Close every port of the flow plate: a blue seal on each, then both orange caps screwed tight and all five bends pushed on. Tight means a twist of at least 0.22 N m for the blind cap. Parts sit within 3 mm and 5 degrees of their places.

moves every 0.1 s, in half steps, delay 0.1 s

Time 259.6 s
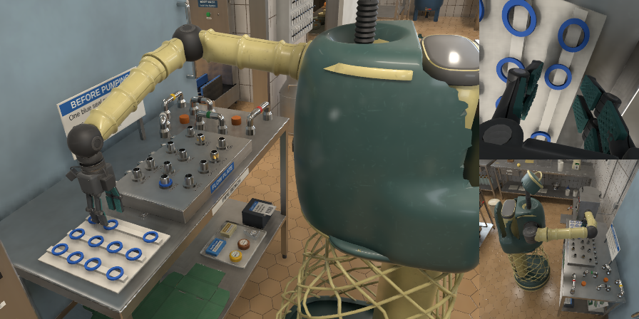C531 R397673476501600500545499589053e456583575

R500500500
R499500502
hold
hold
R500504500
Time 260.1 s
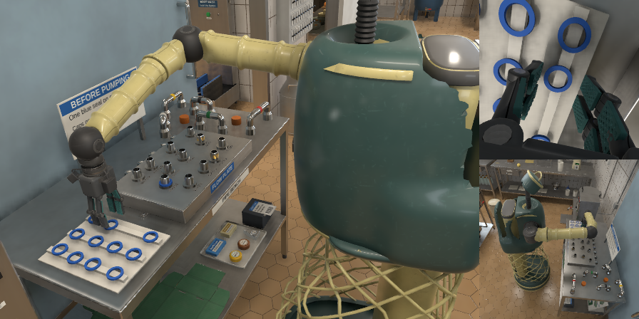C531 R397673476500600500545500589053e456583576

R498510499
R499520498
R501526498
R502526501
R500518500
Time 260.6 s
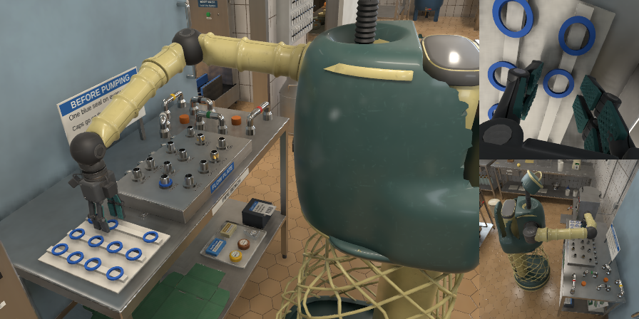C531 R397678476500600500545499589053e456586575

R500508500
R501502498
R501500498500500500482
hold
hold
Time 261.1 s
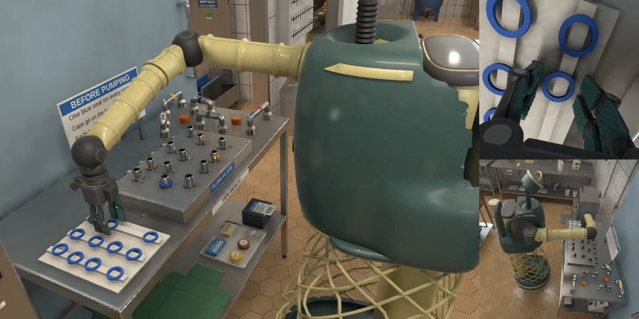C531 R397680476500600500545499589048e455587575

hold
hold
hold
R500484500
R500464500
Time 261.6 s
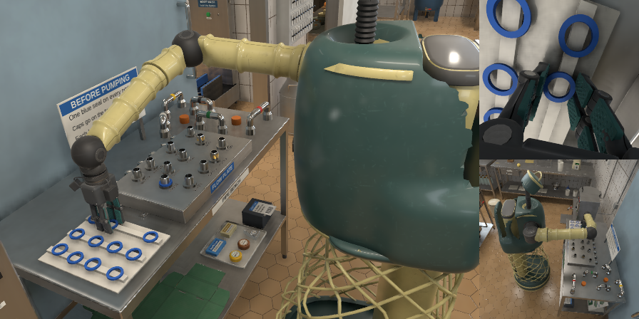C531 R397679476501600500545499589037e455587575

R500434500
R501414502
R503406518
R508414538e525462543
R516444567e533476564
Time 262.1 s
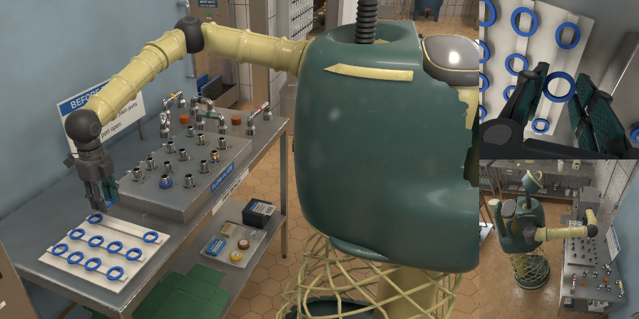C531 R398659478500600501545500589038e458577577

R521476592
R522494600
R522500602
R523500605
R524502603
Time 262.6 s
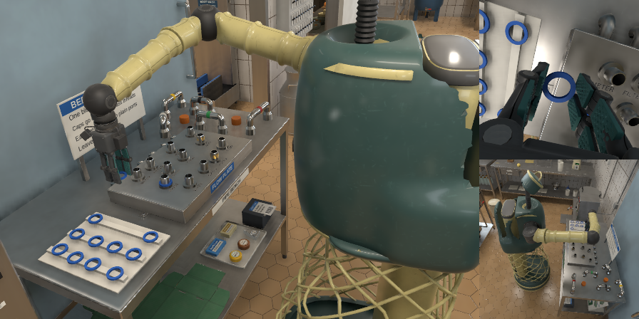C531 R403654503500600500545500589038e470573598

R523512599
R519524585
R511530553e527522537
R504530522
R501520504
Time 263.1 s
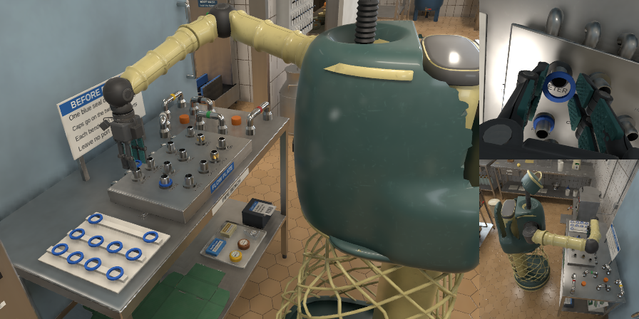C531 R408659524500600500545500589038e482575615

R501506498
hold
hold
R499506498
R497514495
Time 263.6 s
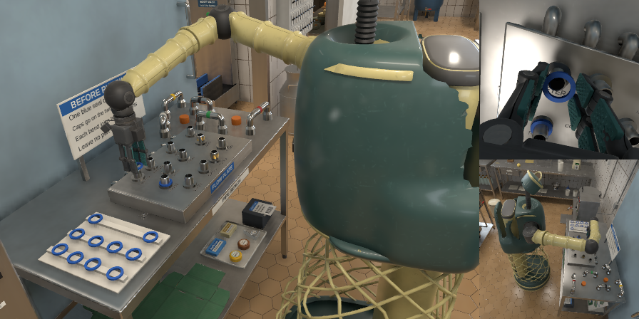C531 R409661524500600500545500589038e482576615

R497524495
R499528498
R500526500
R500520500500500500510
hold
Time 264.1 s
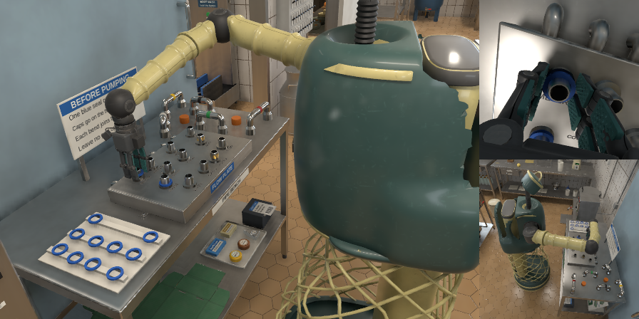C531 R408668524501600500545499589041e481580614

R502504499
R502500501
hold
hold
hold
R501482498
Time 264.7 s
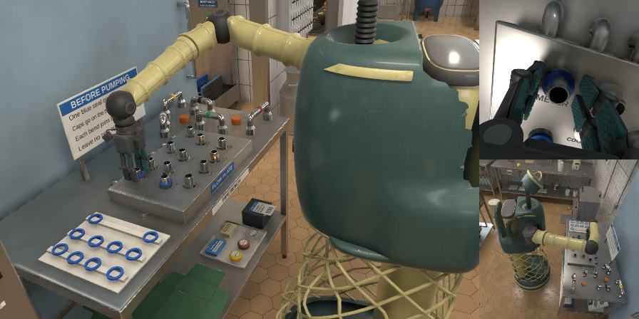C531 R408668524501600500545499589048e481580614

R501462496
R506438479
R515428456500500500505
R524448426
R533478403500500500500e466488454
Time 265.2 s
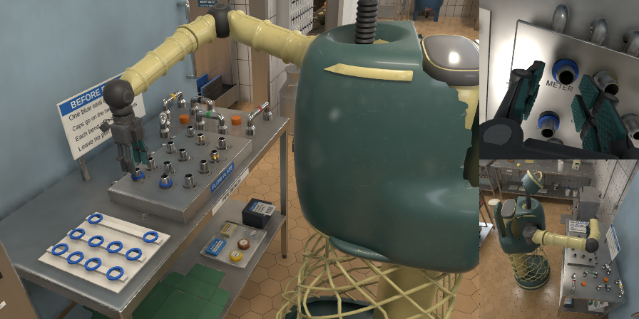C531 R410655517500600500545500589053e479572610

R536496394
R536500394
R538500392
R538498392
R538500392
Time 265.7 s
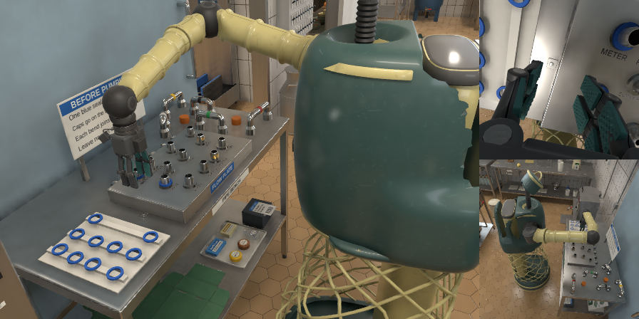C531 R420654489500600501545499589053e468569593

R538502394
R536512398
R532528407
R522562440e472538454
R509586476
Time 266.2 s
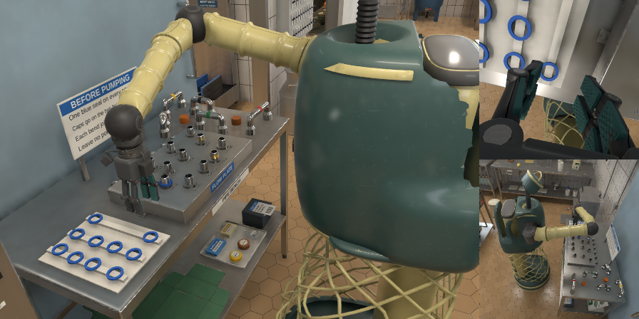C531 R428657464500600501545499589053e459569576

R501578496
R500550500
R502524499
hold
hold
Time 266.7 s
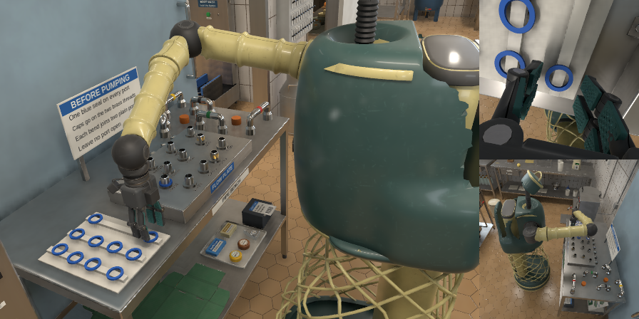C531 R429673461500600500545500589053e456579572

R499498502
hold
hold
R499498502
hold
hold
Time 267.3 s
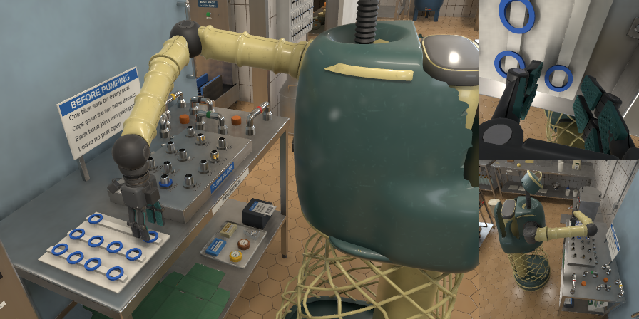C531 R429673461500600500545500589053e456579573

hold
R499506498
R499512498
R501522498
R502528499
R502526501
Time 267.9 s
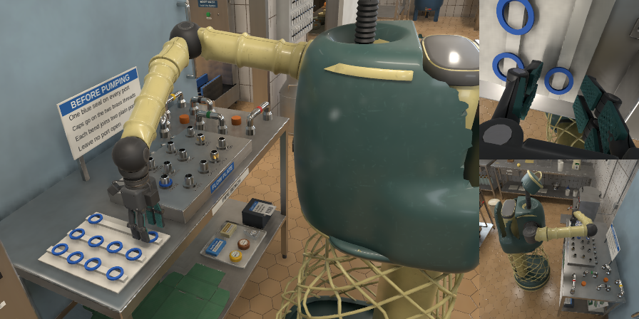C531 R429676461500600500545500589053e455581572

R500518500
R501510498
hold
hold
R500498500500500500482
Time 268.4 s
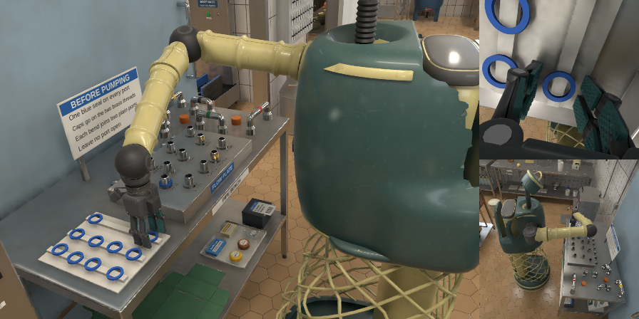C531 R429680461500600500545500589053e455582571

hold
hold
hold
R500500500500500500497
hold
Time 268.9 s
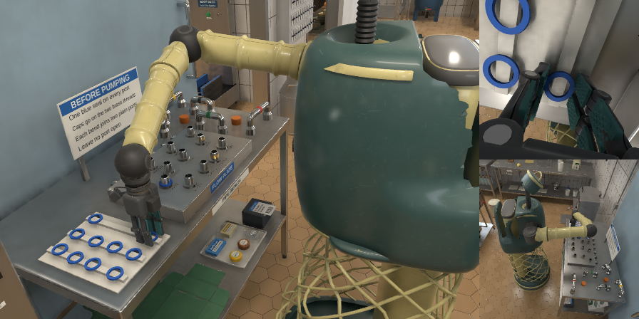C531 R429679461500600500545500589036e455582571

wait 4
R501502498
hold
hold
R501486498
R501464498
R500430500
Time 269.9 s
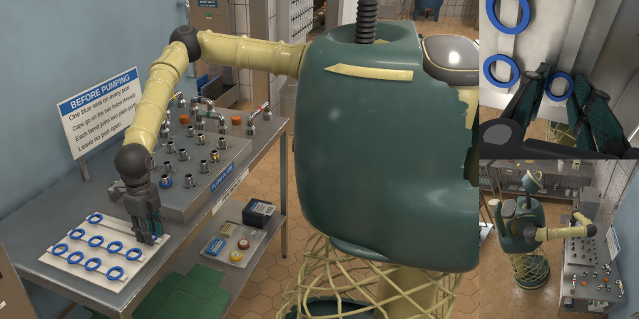C531 R429678461500600500545500589033e455582571

R503406505
R510402524e523450534
R520416546
R533450572
R541478594
